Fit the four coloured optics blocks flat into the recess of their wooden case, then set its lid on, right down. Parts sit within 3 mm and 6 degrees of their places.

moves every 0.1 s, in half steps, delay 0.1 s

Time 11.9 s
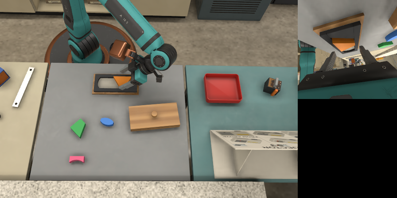C564 R478753393428570498500498400074

hold
hold
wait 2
R499504502
R499512502
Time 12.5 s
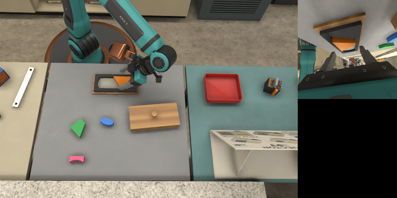C564 R477753393428570500500500400074

R499518502
R497520501
R497514501
R497508501
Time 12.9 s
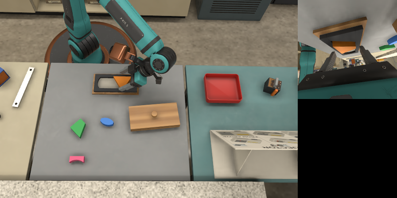C564 R478756393428570500500500400074

R499504502
hold
R499500502500500500460
R499498502500500500460
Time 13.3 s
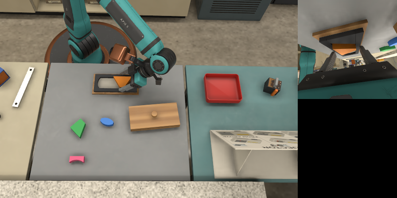C564 R478757393428570500500500400073

R499496502500500500460
R498496503500500500490
R498496503500500500490
R498498503500500500490
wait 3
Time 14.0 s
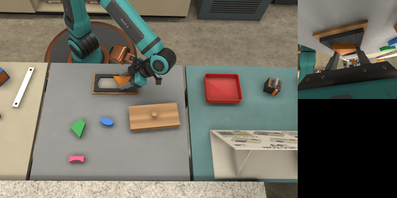C564 R478757393428569500500500400052

hold
R499496502
R502494501
R504494501
R509494501
R509496501
R509498501
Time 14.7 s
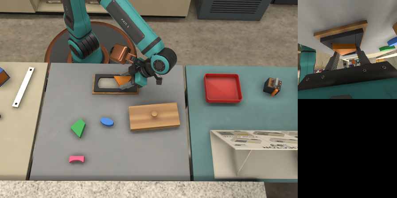C564 R478757393428569500500500400052

hold
R502500501
R499500502
R499500502
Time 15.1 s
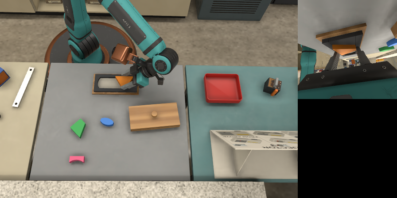C564 R480757393428569500500500400052

R499500502
hold
hold
R499498502500500500513
hold
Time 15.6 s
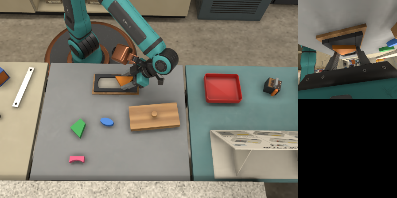C564 R480757393428569500500500400054

hold
R498498503
R498494503
R498488503
R497474498498498499500
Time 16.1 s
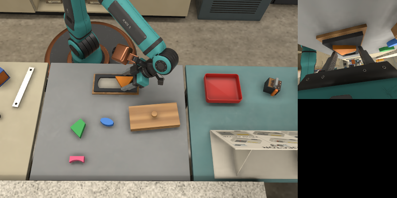C564 R480757393428569500500500400065

R494456494498494499500
R490446479498482499509
R481444456500464500500
R471458428500442500500
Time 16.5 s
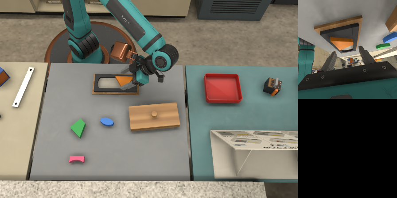C564 R479751391428570496505500400075

R463472401500420500500
R458484383497406501500
R457492375497396501500
R457496370497394501500
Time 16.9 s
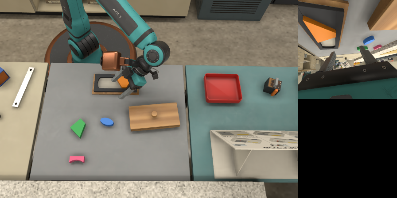C564 R474747376436570469545501411074

R459498371496392499500
R462500381496398499500
R465502397496410499500
R473504422496430499500
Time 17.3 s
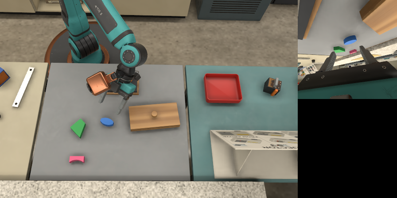C564 R467748356463571440586501448074

R483506450496454499500
R492506473496474499500
R496506488
hold
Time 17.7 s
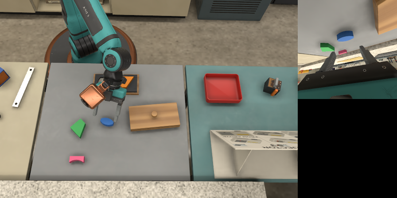C564 R465749347479570431596501472074

R499500502498498499500
hold
hold
R499498502
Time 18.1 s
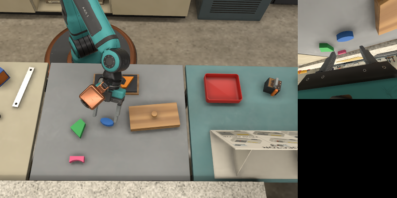C564 R465749347481569431596500473074

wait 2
R500510500
R500522500
R500538500
R500546500
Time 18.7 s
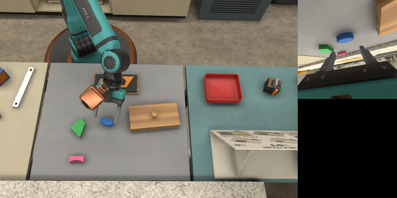C564 R465751347481569431596500473074

R501544503
R501534503
R501520503
R499512502
